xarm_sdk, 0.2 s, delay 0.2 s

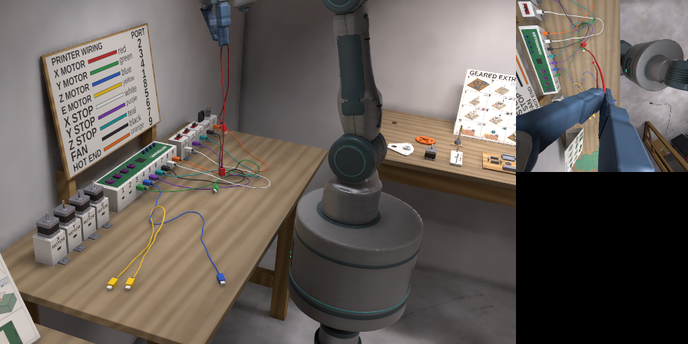R 448 -67 1357, -15 5 -99, -91 37 16, 0. Base. Camera -115 1342 1701, 26 -86 -43, -94 -33 7
arm.set_servo_cartesian([448.1, -67.4, 1357.2, 171.0, -0.5, -112.1])
arm.set_gripper_position(0)
base.move(0.0, 0.0, 0.0)

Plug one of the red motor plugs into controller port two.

arm.set_servo_cartesian([460.6, -11.3, 1351.7, 170.9, -0.2, -112.1])
arm.set_gripper_position(2)
base.move(-0.2, 0.0, 0.0)
